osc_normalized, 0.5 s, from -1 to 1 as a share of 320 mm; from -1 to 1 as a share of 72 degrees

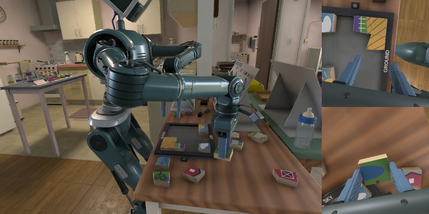R 441 -329 76, 0 1 -100, -41 -91 0, 52. L 254 -140 123, -4 -25 -97, -98 20 -1, 55. Base. Camera 319 -878 405, -13 94 -32, 99 13 -5

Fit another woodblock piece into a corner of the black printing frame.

[-0.116, 0.183, 0.006, 0.003, 0.003, -0.428, 0.11, 0.116, 0.414, 0.021, 0.000, 0.000, 0.000, 0.00, 0.000, 0.000, 0.000]
